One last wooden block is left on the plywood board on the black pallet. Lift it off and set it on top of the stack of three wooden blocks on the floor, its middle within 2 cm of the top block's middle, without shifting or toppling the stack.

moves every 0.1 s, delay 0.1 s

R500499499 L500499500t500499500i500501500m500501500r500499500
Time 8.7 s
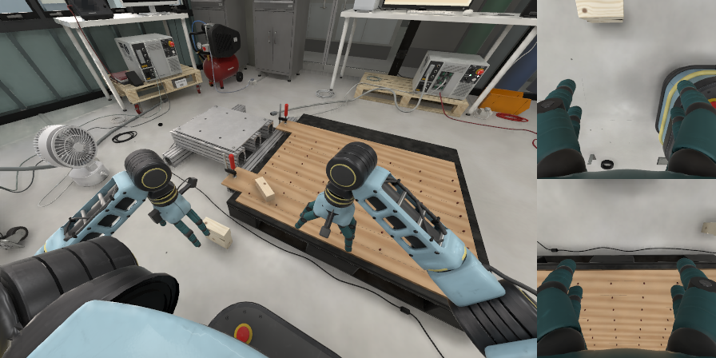C545 R538609310500600500412500547112t519434631i519566631m481566631r481434631e586582259 L441618317500600500588500453112t519566631i519434631m481434631r481566631e396592263

L505500507501498500500t500488500i500512500m500512500r500488500e496493509
L512502518503494500500e490481523
L522504532506490500500t500489500i500511500m500511500r500489500e489473539
L530505544508486499500t500489499i500511499m500511499r500490499e494470551
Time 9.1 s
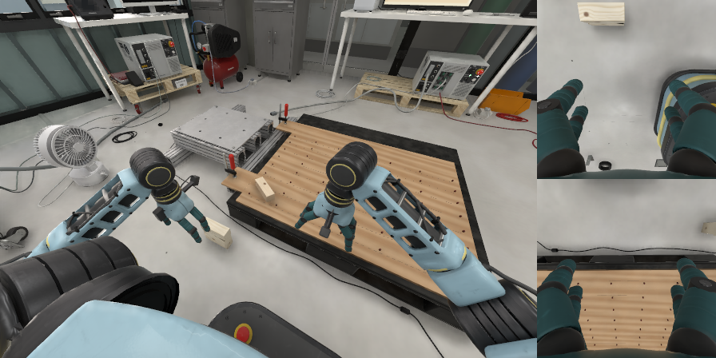C545 R538608310500600500412500547112t519434631i519566631m481566631r481434631e586582259 L443618320500600501590501456095t519555631i519444631m481444631r481556632e395590265

L536505552510484499500t500489500i500511500m500511500r500489500
L539505557510482498500t500490500i500511500m500511500r500489500
L538505557511482498500t500491500i500514500m500514500r500486500
L533505554510482498500t500497500i500504500m500504500r500496500e520481550
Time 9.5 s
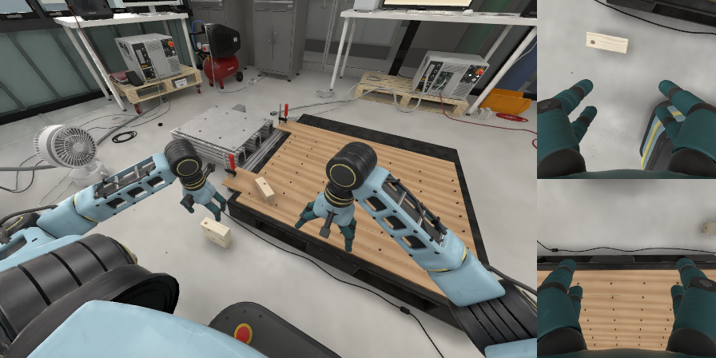C545 R538609310500600500412500547112t519434631i519566631m481566631r481434631e586582259 L453620334499600509595504470075t519545631i519454631m481454631r481546631e394579284

L530505552510483498500t500489499i500515499m500515499r500485499e531513538
L534505554511483498500t500502500i500498500m500498500r500502500e544539532
L539506557511483498500i500497500m500497500
L543505559512483499500t500506500
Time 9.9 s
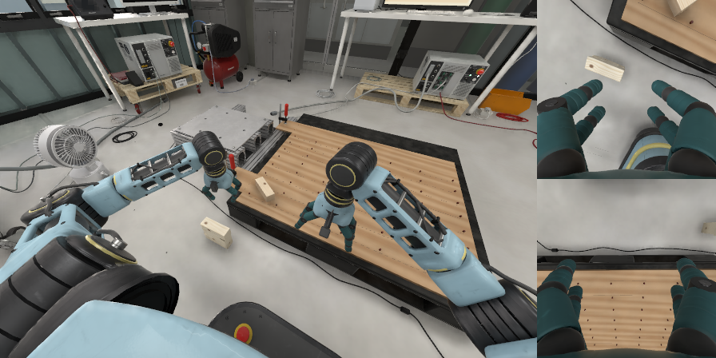C545 R538609310501600500412500547112t519434631i519566631m481566631r481434631e586582259 L464623354497598519600505493058t519538631i519464631m481464631r481536631e402578299

L543505559512483499500
L543506559512482499500
L542507559512482500500
R500500500 L542508559512482500500
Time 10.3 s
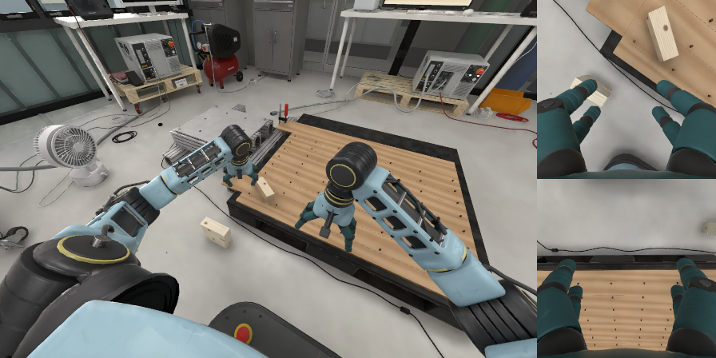C545 R538609310500600500412500547112t519434631i519566631m481566631r481434631e586582259 L477625374493596528599503514067t519542631i519459631m481459631r481541631e421589309

L542510558512482500500
L539512555513482499500
L536514550513482499500
L530514541512485499500
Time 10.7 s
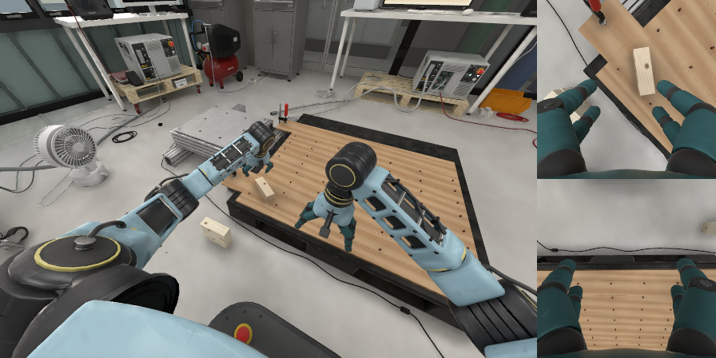C545 R537609310500600500412500547112t519434631i519566631m481566631r481434631e586582259 L489629393486592536594501534067t519542631i519459631m481458631r481542631e443590317

L524513531510488500500
L515508518507493500500
L508503509504496500500
hold
